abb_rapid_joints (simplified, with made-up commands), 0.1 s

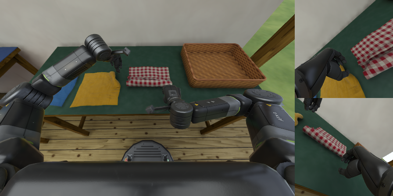R joints 66 38 -92 142 3 -104 93, 387 -96 879, 35 0 -94, 94 -1 35, 24, tips 15 28 125, 21 66 125, 4 67 125, -12 67 122, -27 69 109. L joints 70 39 -61 103 44 -84 53, 560 169 917, 0 0 -100, -100 1 0, 25, tips 15 -27 125, 21 -66 125, 4 -66 125, -13 -67 121, -28 -69 109. Torso joints 257. Base. Head 0 54. Camera 99 0 1331, 52 0 -85, 0 -100 0
T_ROB_R: MoveAbsJ [66.1,37.9,-92.0,141.5,3.4,-103.9,92.7], v10, fine, tool0;
T_ROB_R: g_MoveTo 24.1;
T_ROB_R: Set_thumb [15.2,27.6,124.7];
T_ROB_R: Set_index [20.7,66.5,125.5];
T_ROB_R: Set_middle [3.7,66.9,125.3];
T_ROB_R: Set_ring [-12.2,67.0,121.9];
T_ROB_R: Set_little [-27.4,69.1,108.8];
T_ROB_L: MoveAbsJ [69.5,39.2,-60.8,102.5,43.7,-83.9,52.9], v10, fine, tool0;
T_ROB_L: g_MoveTo 24.6;
T_ROB_L: Set_thumb [15.0,-26.7,124.6];
T_ROB_L: Set_index [21.1,-66.2,125.4];
T_ROB_L: Set_middle [3.9,-66.3,125.1];
T_ROB_L: Set_ring [-12.6,-67.0,121.4];
T_ROB_L: Set_little [-27.7,-68.6,109.1];
Set_torso [257.3];
Set_base [0.0,0.0,0.0];
Set_head [-0.1,54.4];

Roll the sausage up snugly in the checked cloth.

T_ROB_R: MoveAbsJ [66.2,37.7,-92.0,141.3,3.6,-103.9,92.6], v10, fine, tool0;
T_ROB_R: Set_thumb [15.1,27.7,124.7];
T_ROB_R: Set_index [21.2,66.8,125.8];
T_ROB_R: Set_little [-27.3,69.2,108.8];
T_ROB_L: MoveAbsJ [69.5,39.3,-60.8,102.3,43.7,-83.7,52.7], v10, fine, tool0;
T_ROB_L: g_MoveTo 24.4;
T_ROB_L: Set_thumb [15.2,-26.5,124.8];
T_ROB_L: Set_index [21.2,-66.7,125.4];
T_ROB_L: Set_middle [3.9,-66.2,125.2];
T_ROB_L: Set_ring [-12.6,-67.1,121.3];
T_ROB_L: Set_little [-27.1,-68.9,108.7];
Set_base [2.5,4.0,0.0];
